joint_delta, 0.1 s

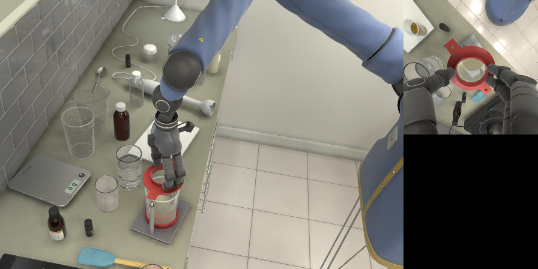R joints 114 14 -113 100 -70 20 46, 746 44 1109, 1 -1 -100, -63 78 -1, 69, tips 0 -46 176, 15 45 178, -15 45 178. Torso joints 774. Base. Camera 559 893 2022, 8 -75 -66, -98 -18 8

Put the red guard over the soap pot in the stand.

R496492502495502499504486t500515497i500488498m500488499 B500500500
